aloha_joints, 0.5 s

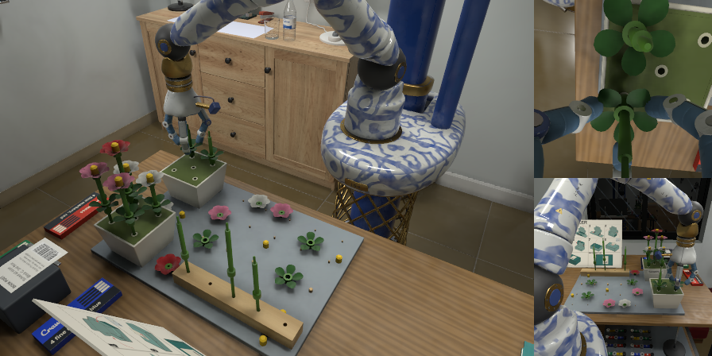R joints 14 42 -49 99 37 57 -54, 373 -360 913, -1 0 -100, 92 -39 -1, 43, tips 0 -28 147, 25 15 147, -27 15 146. Torso joints 522. Base. Camera 968 263 1426, -67 -44 -60, -54 84 -1
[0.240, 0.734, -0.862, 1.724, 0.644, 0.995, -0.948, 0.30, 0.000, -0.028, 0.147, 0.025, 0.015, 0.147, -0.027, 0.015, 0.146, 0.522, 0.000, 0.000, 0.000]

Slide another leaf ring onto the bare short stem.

[0.243, 0.737, -0.858, 1.725, 0.647, 0.990, -0.949, 0.20, 0.000, -0.026, 0.146, 0.024, 0.013, 0.146, -0.025, 0.014, 0.146, 0.522, 0.000, 0.000, 0.000]
